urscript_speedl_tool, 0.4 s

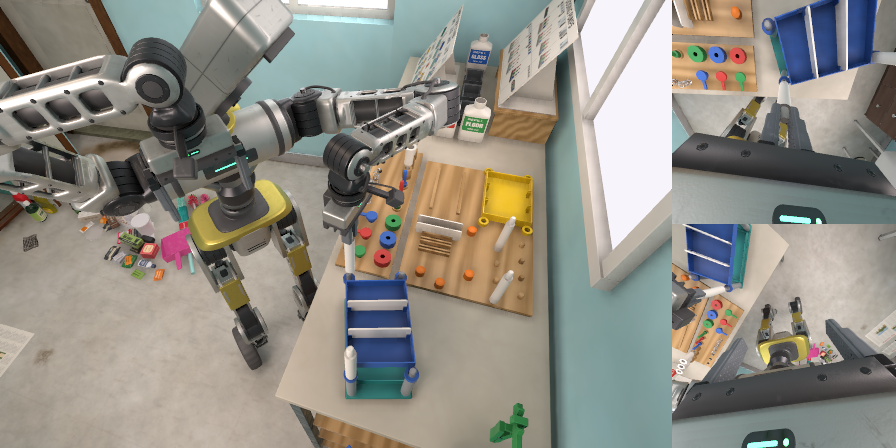R -216 430 402, 0 100 0, -85 0 -52, 110. L 3 609 453, 1 100 0, -49 1 -87, 12. Base. Camera 929, -3 78 62, 100 4 0

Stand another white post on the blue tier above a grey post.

speedl(in_tool([0.000, 0.000, 0.000, 0.00, 0.00, 0.00]), a=5) # right
rq_move(0) # right
speedl(in_tool([-0.005, 0.003, 0.017, 0.00, 0.00, 0.00]), a=5) # left
rq_move(254) # left
set_base([0.000, 0.000, 0.000])
